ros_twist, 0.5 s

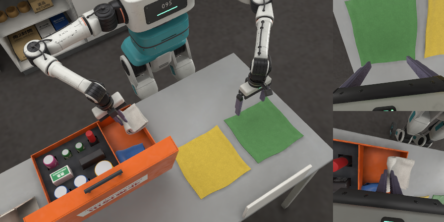R 348 -373 100, 0 22 -98, 0 98 22, 10. L 573 154 68, 0 0 -100, 0 -100 0, 128. Base. Camera 1114 -496 1253, -51 22 -83, 51 86 -8

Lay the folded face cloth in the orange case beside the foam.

right_twist: {linear: {x: 0.001, y: -0.077, z: -0.094}, angular: {x: -0.04, y: 0.00, z: -0.01}}
right_gripper: {position: 0.007}
left_twist: {linear: {x: 0.000, y: 0.000, z: 0.000}, angular: {x: 0.00, y: 0.00, z: 0.00}}
left_gripper: {position: 0.128}
cmd_vel: {linear: {x: 0.000, y: 0.000}, angular: {z: 0.000}}
